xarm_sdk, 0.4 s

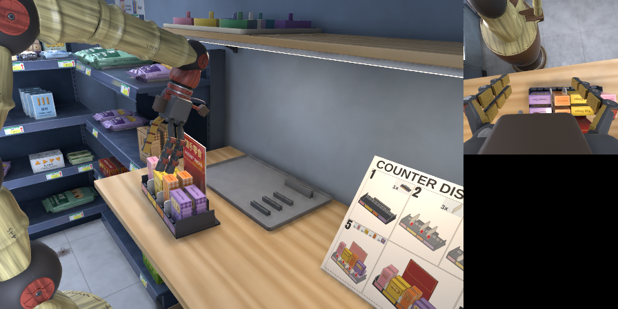R 373 117 216, -41 8 -91, 20 98 -1, 132. Base. Camera -3 -571 565, 63 67 -39, 73 -68 2
arm.set_servo_cartesian([373.5, 116.7, 216.4, -179.5, -24.5, 168.2])
arm.set_gripper_position(848)
base.move(0.0, 0.0, 0.0)

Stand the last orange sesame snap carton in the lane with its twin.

finish()
